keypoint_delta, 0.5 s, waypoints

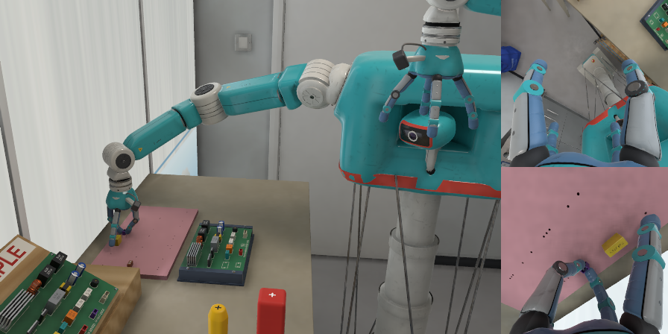R -341 636 1173, -1 100 0, -99 -1 11, 4, tips 0 -8 124, 92 0 113, 0 10 124, -92 0 112. L 309 208 794, 0 100 0, -97 0 24, 126, tips 0 73 123, 73 0 123, 0 -73 123, -73 0 123. Base. Camera 1512, 1 35 94, 100 -2 0

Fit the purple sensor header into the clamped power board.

R507485498495500501504500500t500505498i500500501m500494497r502500501 L500500500499500500499500500 B500500500
